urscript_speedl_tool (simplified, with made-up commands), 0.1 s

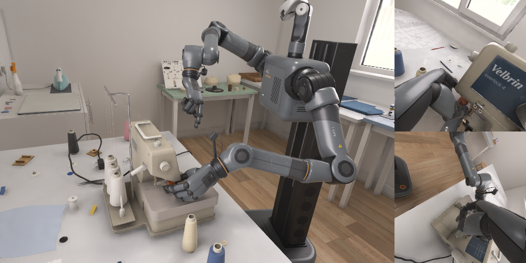R -25 312 910, -42 91 7, 52 30 -80, 0, tips 35 77 95, 30 110 121, 6 40 65, -13 38 60. L -46 449 646, -77 51 39, 33 -21 92, 11, tips 16 -25 124, 25 -61 125, 6 -43 74, -13 -40 67. Base. Camera 1312, 2 38 92, 100 -6 0

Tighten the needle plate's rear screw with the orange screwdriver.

right: speedl(in_tool([0.000, 0.000, 0.000, 0.00, 0.00, 0.00]), a=5)
right: rq_move(255)
right: set_thumb([0.000, 0.000, 0.000])
right: set_index([0.000, 0.000, 0.000])
right: set_middle([0.000, 0.000, 0.000])
right: set_ring([0.000, 0.000, 0.000])
left: speedl(in_tool([0.004, -0.001, -0.007, 0.05, 0.00, -0.01]), a=5)
left: rq_move(234)
left: set_thumb([0.000, 0.000, 0.000])
left: set_index([-0.002, 0.019, 0.000])
left: set_middle([0.000, 0.000, 0.000])
left: set_ring([0.000, 0.000, 0.000])
set_base([0.000, 0.000, 0.00])
